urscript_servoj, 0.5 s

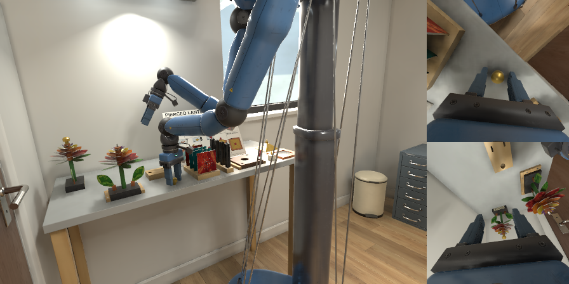R joints 15 7 121 14 -101 -23, 529 -278 253, 49 12 -86, -24 97 0, 62. L joints -46 22 62 0 -84 10, 413 -131 21, 0 0 -100, 58 81 0, 45. Torso joints 832. Base. Camera 317 809 393, -8 -97 -23, -99 10 -6
servoj([0.2584, 0.1146, 2.1192, 0.2508, -1.7562, -0.3945]) # right
rq_move(86) # right
servoj([-0.8055, 0.3809, 1.0892, -0.0008, -1.4733, 0.1824]) # left
rq_move(133) # left
set_torso([0.832])
set_base([0.000, 0.000, 0.0000])

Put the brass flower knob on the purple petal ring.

servoj([-0.8045, 0.3798, 1.0889, -0.0007, -1.4712, 0.1814]) # left
rq_move(242) # left
set_base([0.000, 0.000, -0.0001])
